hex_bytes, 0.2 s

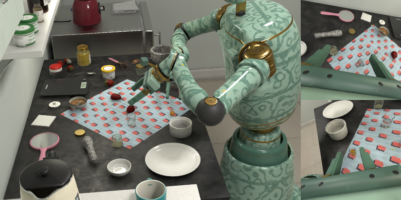R 68 944 1687, -16 54 -82, -98 0 19, 44. L -92 829 1504, -76 65 5, 7 0 100, 101. Base. Camera 1016, -2 49 87, 100 3 0

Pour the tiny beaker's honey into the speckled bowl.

78C8038F57F87F582499680080080080080080014F800800800
